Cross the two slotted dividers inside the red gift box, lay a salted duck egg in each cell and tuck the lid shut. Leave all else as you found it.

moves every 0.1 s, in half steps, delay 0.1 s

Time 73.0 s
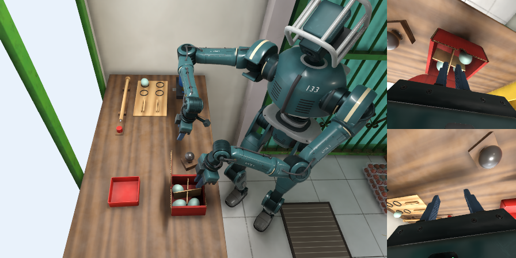C548 R492735459475595517495517401058e499675524 L512740391466594493520500402018e602709393

R449506604505530512500
R450506602503530511500
R449506604504528514500
R449506604504528514500
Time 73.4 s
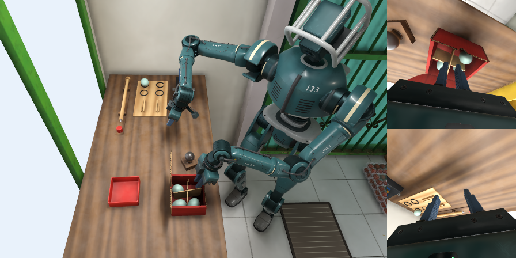C548 R480736482471592526472518406058e504674541 L512740392466594493520500402018e602709393

R450506602504530514500
R452506603504530514500
R452504603504528514500
R452504603502528513500
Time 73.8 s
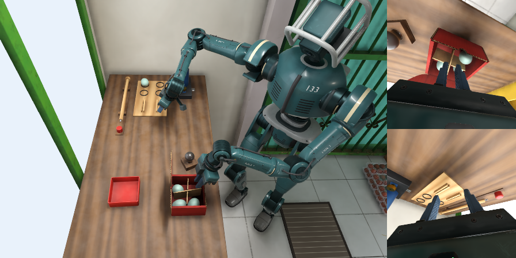C548 R469738505469588535450516415058e512672554 L512740392466594493520500402018e603709393

R449504604504528514500
R452506603504528514500
R452506602504528514500
R452506602504528514500
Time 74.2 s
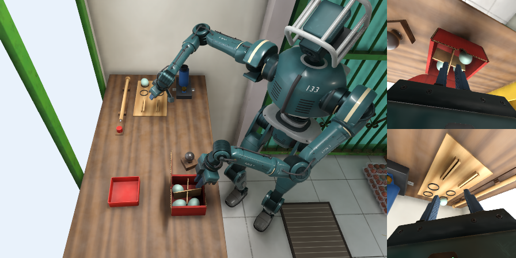C548 R457739530469584545429511430058e518669562 L512740392466594493520500402018e603709393

R452504603502528513500
R453504604502530513500
R454508598504528514500
R464528580504528514500
